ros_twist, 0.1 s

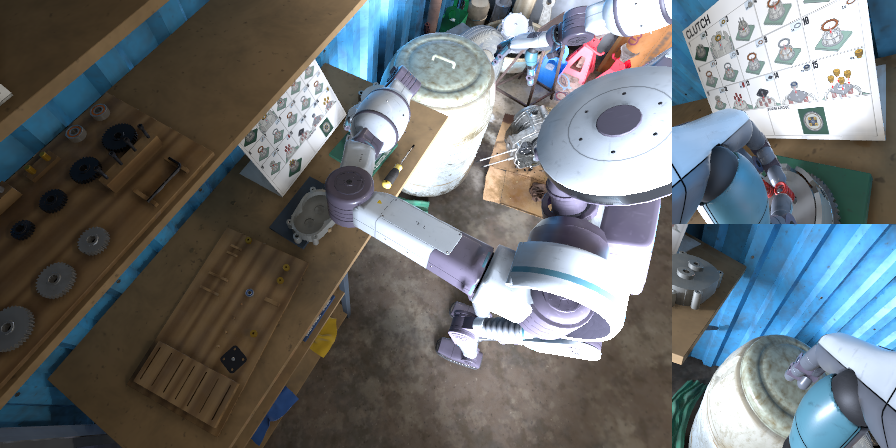R 299 -653 151, 0 0 -100, 94 -35 0, 119, tips 21 -14 152, 30 130 154, 6 130 155. L 688 -251 76, 0 0 -100, -82 -57 0, 2, tips 24 -42 133, 27 -73 136, 9 -56 79. Base. Camera 324 556 1185, 23 -37 -90, -89 -44 -5

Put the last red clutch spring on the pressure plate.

right_twist: {linear: {x: 0.000, y: 0.000, z: 0.000}, angular: {x: 0.00, y: 0.00, z: 0.00}}
right_gripper: {position: 0.119}
right_thumb: {thumb_x: 0.000, thumb_y: 0.000, thumb_z: 0.000}
right_index: {index_x: 0.000, index_y: 0.000, index_z: 0.000}
right_middle: {middle_x: 0.000, middle_y: 0.000, middle_z: 0.000}
left_twist: {linear: {x: -0.001, y: 0.000, z: -0.029}, angular: {x: 0.00, y: 0.00, z: 0.00}}
left_gripper: {position: 0.000}
left_thumb: {thumb_x: 0.000, thumb_y: 0.000, thumb_z: 0.000}
left_index: {index_x: 0.000, index_y: 0.000, index_z: 0.000}
left_middle: {middle_x: 0.000, middle_y: 0.000, middle_z: 0.000}
cmd_vel: {linear: {x: 0.000, y: 0.000}, angular: {z: 0.00}}
